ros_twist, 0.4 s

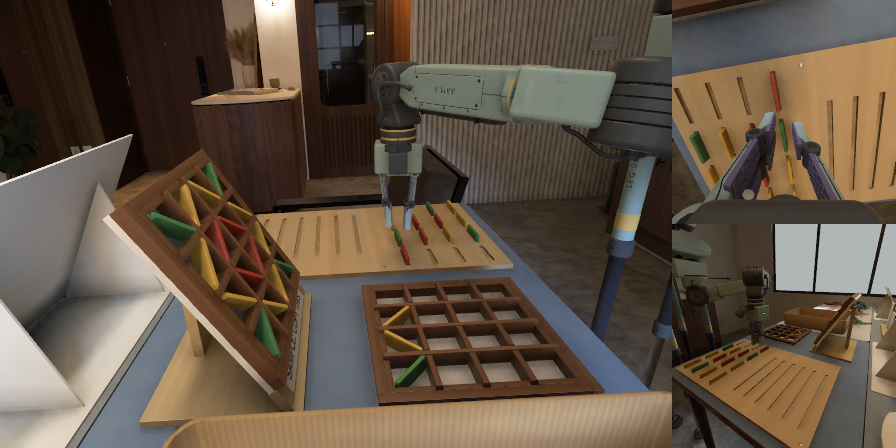R 665 -192 66, 0 0 -100, 89 -46 0, 21. Base. Camera 1001 452 354, -28 -88 -38, -94 33 -5

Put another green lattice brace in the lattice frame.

twist: {linear: {x: -0.036, y: -0.068, z: -0.040}, angular: {x: -0.01, y: 0.00, z: 0.37}}
gripper: {position: 0.021}
cmd_vel: {linear: {x: 0.000, y: 0.000}, angular: {z: 0.000}}
